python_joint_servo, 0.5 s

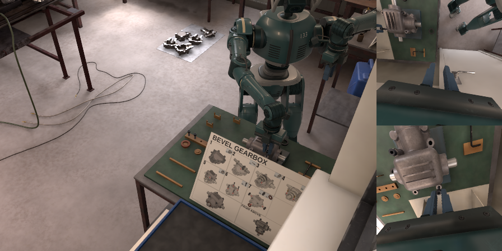R joints 97 9 -99 32 -79 91 -122, 642 -161 1039, 0 1 -100, 59 81 1, 12. L joints 135 20 -107 78 -49 99 -81, 448 81 1260, 0 -1 -100, -70 71 -1, 22. Torso joints 426. Base. Camera 1663 -472 2157, -72 0 -69, 1 100 -1
right.servo_j([1.690, 0.161, -1.731, 0.557, -1.377, 1.592, -2.125])
right.gripper.move(0.012)
left.servo_j([2.350, 0.342, -1.867, 1.355, -0.860, 1.723, -1.406])
left.gripper.move(0.022)
torso.move(0.426)
base.move(0.000, 0.000, 0.000)

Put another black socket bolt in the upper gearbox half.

right.servo_j([1.672, 0.167, -1.734, 0.571, -1.383, 1.571, -2.118])
right.gripper.move(0.000)
left.servo_j([2.350, 0.342, -1.867, 1.356, -0.860, 1.722, -1.406])
